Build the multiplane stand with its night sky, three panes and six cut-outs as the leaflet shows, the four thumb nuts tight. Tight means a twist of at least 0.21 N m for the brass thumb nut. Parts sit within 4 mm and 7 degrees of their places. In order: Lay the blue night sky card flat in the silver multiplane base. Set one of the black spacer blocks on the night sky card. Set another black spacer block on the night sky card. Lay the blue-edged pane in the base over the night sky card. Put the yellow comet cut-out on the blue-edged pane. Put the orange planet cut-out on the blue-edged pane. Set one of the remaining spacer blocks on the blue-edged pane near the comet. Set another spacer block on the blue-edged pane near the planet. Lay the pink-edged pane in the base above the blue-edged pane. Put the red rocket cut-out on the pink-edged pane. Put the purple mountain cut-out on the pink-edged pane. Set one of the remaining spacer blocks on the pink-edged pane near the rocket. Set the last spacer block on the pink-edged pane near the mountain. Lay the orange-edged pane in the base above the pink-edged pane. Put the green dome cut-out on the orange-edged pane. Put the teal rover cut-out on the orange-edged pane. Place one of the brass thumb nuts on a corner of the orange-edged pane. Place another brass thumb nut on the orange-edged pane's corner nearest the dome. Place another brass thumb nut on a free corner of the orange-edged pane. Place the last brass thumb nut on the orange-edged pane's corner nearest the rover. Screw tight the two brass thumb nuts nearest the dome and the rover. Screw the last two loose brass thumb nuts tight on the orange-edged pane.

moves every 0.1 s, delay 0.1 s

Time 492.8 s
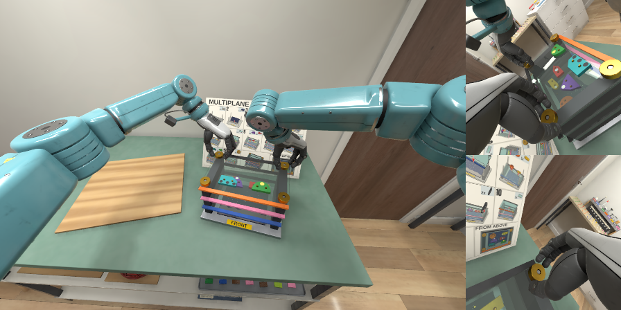C540 R541586341500600500597500526032t513523624i524570625m507570625e574524293 L489586355500600500403500523031t519478624i524431625m505433625e427543306 E504539

Rt501501500m499500500 Lt498499500m501498500
Rt501501500 Lt497499500i500499500
hold
R500500500500497500500e501497499 L500500500500497500500t498499500
R500500500500493500500e502490497 L500500500500493500500
R500500500500483500500e509485494 L500500500501483500500
R500500500500472500500 L500500500500472500500
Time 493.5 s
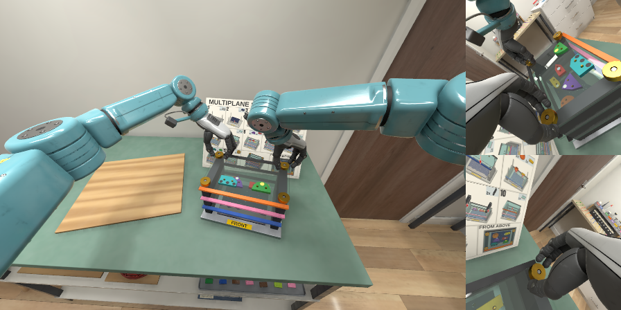C540 R541586341500600500594500533032t515523624i524570625m506570625e574522292 L489586355500600500401500515031t516477624i524430625m506431625e426543306 E504539

R500499500500463500500 L500498500500463500500e467489490
R500500499500459501500 L500499500500459500500
R500500500500458501500 L500500500500458500500
R500500500500459500500 L500501500500458499500
R500500500500458500500 L500500500500457499500m500499500e498477497
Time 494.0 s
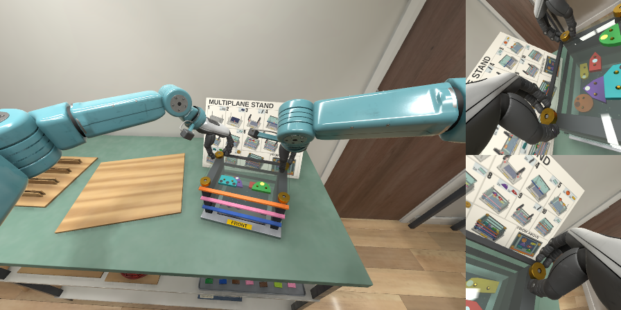C540 R541586341500600500549500587032t515523624i524570625m506570625e589519286 L489586355499600500415499447031t515476624i524430625m506431625e411538301 E504539

R500500500500457500500 L500499500500457499500
R501500500500457500500 L501499500500456500500
R501500500500458501500 L501500501500457500500
R500500500500463501500e518507488 L500499501500462499500
R500500501500471500500 L500499500500470499500
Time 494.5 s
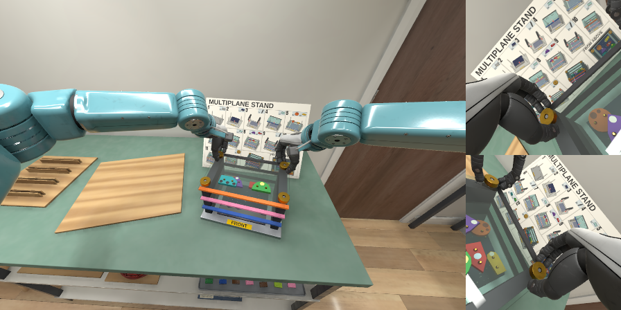C540 R541586341500600500473500596032t515523624i524570625m506570625e606523277 L489586355500600500477500403031t515476624i524430625m506430625e415529302 E504539

R500500501500483500500 L500500500500482500500
hold
R500500500500499500500
hold
hold
L500500500
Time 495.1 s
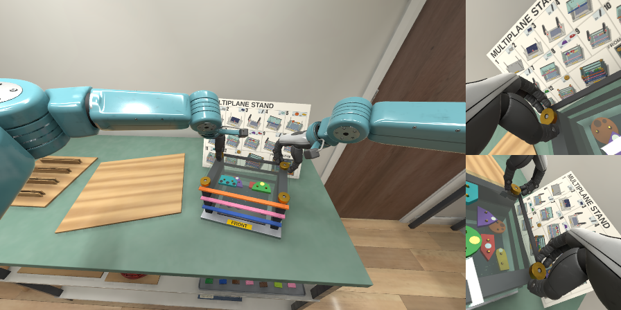C540 R541586341500600500454500589032t515523624i524570625m506570625e609525275 L489586355500600500499500400031t515476624i524430625m506430625e421528303 E504539

hold
L499500500
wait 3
Rt500504500i500496500m500496500 Lt500496500i500504500m500504500
hold
Rt500504500i500496500m500496500 Lt500496500i500504500
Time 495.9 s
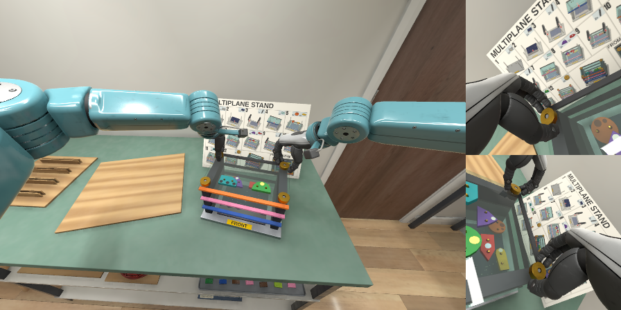C540 R541586341500600500454500589030t515524624i524569625m506569625e609525275 L489586355500600500499500400030t516476624i524431625m506431625e421528303 E504539

Rt500499500i500496500m500496500 Lt500501500i500504500m500504500
Ri499500500m500496500 Li500504500m500499500
Rt500504500i499498500m500499500 Lt500490498i499503499m500503499
R500500499t501516496i499493498m500495498 Lt502477494i498507498m500508497
Rt502523493i499489497m500491496 Lt502475492i498509497m500510496
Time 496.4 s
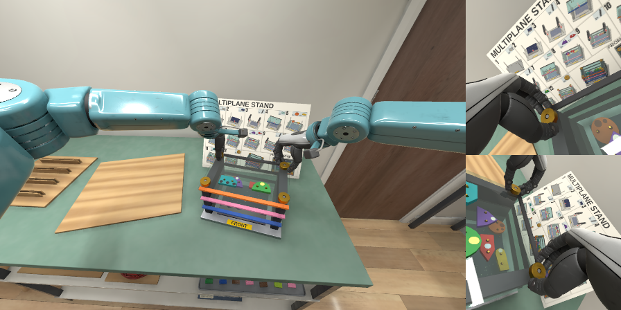C540 R541586341500600500454500589024t515526624i524566626m506565625e609525275 L489586355500600500499500400023t515473624i524435625m506434625e421528303 E504539

L499500500t502479493i499509497m500509497
Ri498488497m499489496 Lt502478493i499511497m499510497
Lt502477492i499512496m499511496
Ri498488496 Lt502476492
R499499500500503500500m500490496 L499500501500503500500i498512496m500511495
R500500500500511500500 L499500501500511500500t502473490i497513496m500513495e491498497
R500500500500520500500t502522493 L500500500500520500500t502470488i497514495
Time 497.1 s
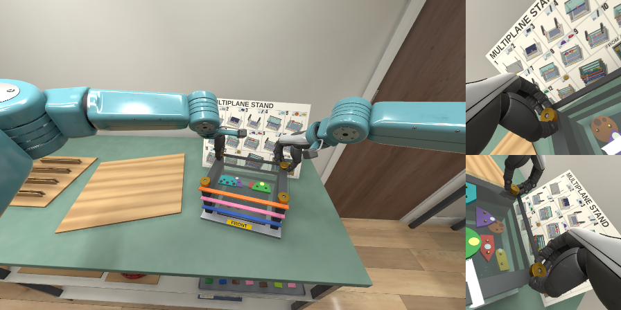C540 R541586341500600500457500590021t515528624i524564625m506564625e608525275 L489586355500600500495500400021t516472624i524436625m506436624e420528303 E504539

R500500500500527500500 L500500500500527500500
R500500500500530500500t506525491i497487496m500487495e484492510 L500500500500531500500i498515495
R501499500500530500500t509528490i497486496m500485494 L501500500500530499500t496471488
R502499500500524500500t512529489m499484493 L502500500500523499500
Rt514529489i497487495 L501499500500512500500t491472489
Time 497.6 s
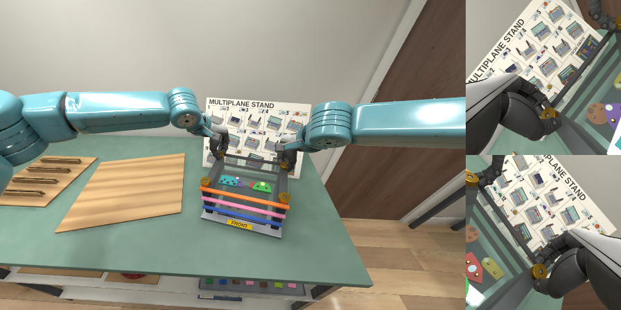C540 R541586341500600501504499600020t507529623i525563625m507566625e603521278 L489586355500600500449500414019t524470624i523435625m506437624e412530301 E504539

R501499500500504500500t515529489i497486495
R500499500
Lt489472488
R499500500499504500500t515529489i496484494 L500500500500503500500
R499500500499511500500 L500500500500508500500t488472488
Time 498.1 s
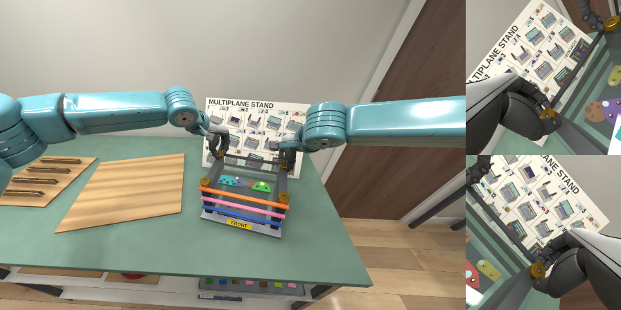C540 R541586341500600501511499599019t508530623i525564625m506563624e601521280 L489586355500600500444500417019t524470624i523436625m505437624e411531300 E504539

R500499500500517500500t517529488 L500500500500511500500
R500499499500519500500e484494508 L500500500500512500500t486472488e498500499
R499500499500516500500 L499500500500511500500
R499500500500509500500t518529489m500488495 Lt485472489i499513496
Rt519529488
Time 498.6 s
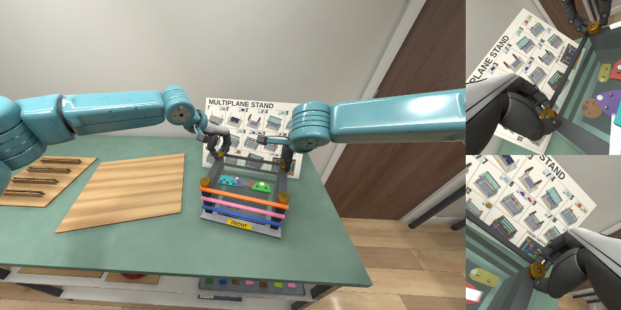C540 R541586341500600501536500593018t508530623i525564625m506563624e595520283 L489586355500600500431500428018t524470624i523436625m505437624e410532300 E504539

Lt483472488
Rt520530488i496483494
Rt512517495i498490497m499493497 Lt495484495i499507498m501507497
Rt501502500i500499500m500499500 Lt500499500i500501500m500501500
Rt500499500i500501500m500501500 Lt500501500i500499500m500499500
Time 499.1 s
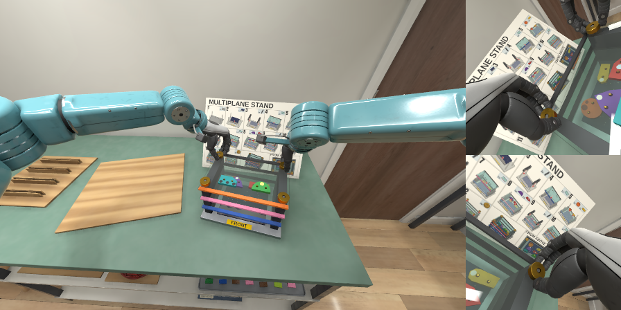C540 R541586341500600501537500593019t508529623i525564625m507563624e595520283 L489586355500600500431500428019t524470624i524436625m505436625e410532300 E504539

Rt501499500i500502500m500501500 L500500500t499501500i500499500
Rt502498500i500502500m500502500 Lt498502500i500498500m500498500
Rt502498500i500502500m500502500 Lt498502500i500498500m500497500
Rt504492500i499507500m500508500 Lt495507500i499494500m500492500
Rt506493501i499506500m500509500 Lt491508500m501493500
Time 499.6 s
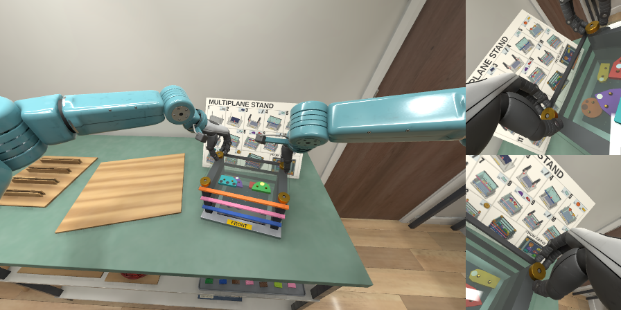C540 R541586341500600500538500593026t508526623i525568626m507567625e595520283 L489586355500600500430500428026t525474624i525433625m505433625e410532300 E504539

R500500500t505496501i499503500m500505500 Lt492505500m501496500
Rt504500501 Lt495501500
Rm500499500
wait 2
Lt499500500
R500496500 L500496500
R500489500 L500489500
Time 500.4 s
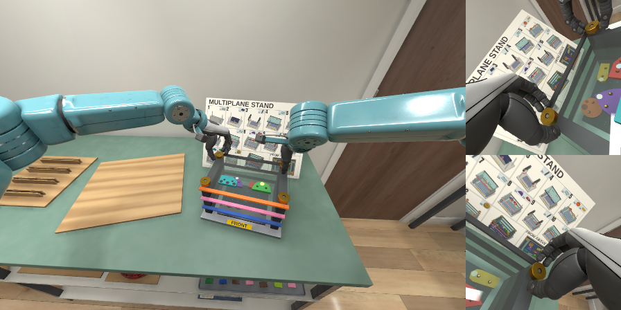C540 R541586341500600500538500593036t515521625i524572626m507573625e595520283 L489586355500600500430500428036t516479624i524428625m506427625e410532300 E504539

R501480498 L499480498
R502473495 L497473495
R504469487 L493470488
R508469477e512481483 L487469479
R512470467 L482470470
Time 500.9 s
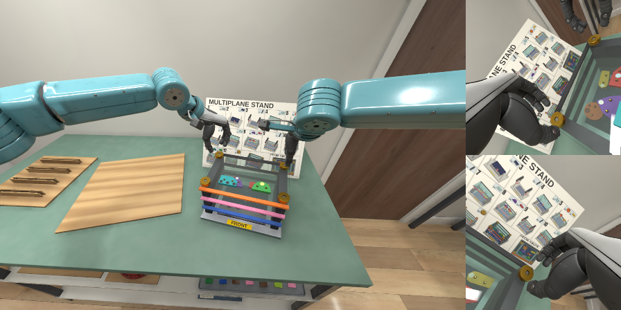C540 R542575338500600500538500593036t515521625i524572626m507573625e597515280 L487575353500600500430500429036t515479624i524428625m506427625e408528298 E504539

R514471461 L479471464
R514474462 L480474465e475487479
R512478469 L483478472e479489481
R508485479 L488485481e487493487
R504494491 L495494491
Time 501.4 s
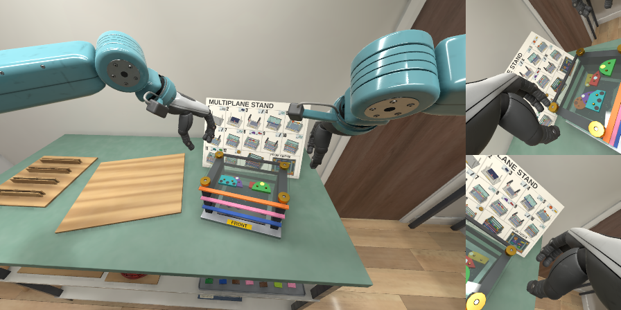C540 R548560320499600501538499593036t515521625i524572626m507573625e607507267 L477560336500600501430501428036t515479624i524428625m506427625e394521289 E504539

hold
hold
R500500500
hold
L500500500
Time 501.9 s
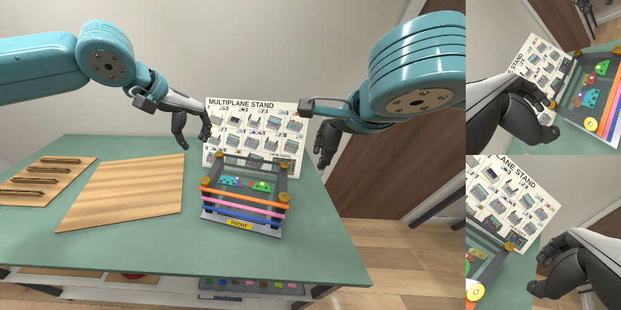C540 R549558317500600500538500593036t515521625i524572626m507573625e608507266 L476558334500600500430500428036t515479624i524428625m506427625e393520287 E504539

hold
hold
hold
hold
hold
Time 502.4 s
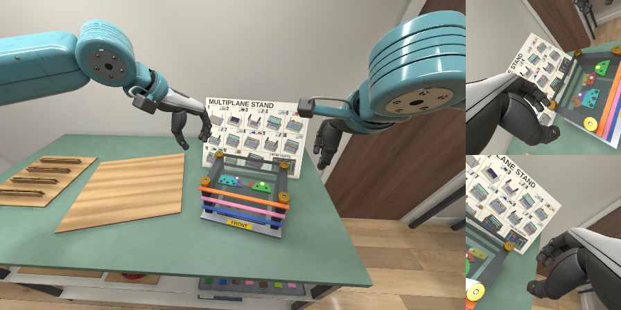C540 R549558317500600500538500593036t515521625i524572626m507573625e608507266 L476558334500600500430500428036t515479624i524428625m506427625e393520287 E504539

done
